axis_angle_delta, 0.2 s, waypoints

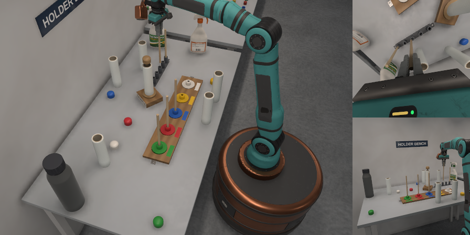R 726 -261 267, 0 0 -100, 35 94 0, 10. Base. Camera 304 1065 1145, 16 -65 -74, -97 -25 1

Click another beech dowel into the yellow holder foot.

position: -6.9 7.5 3.0; rotation: -0.42 -0.87 -0.25 0.1; gripper: 0.0
base: 0.0 0.0 0.0
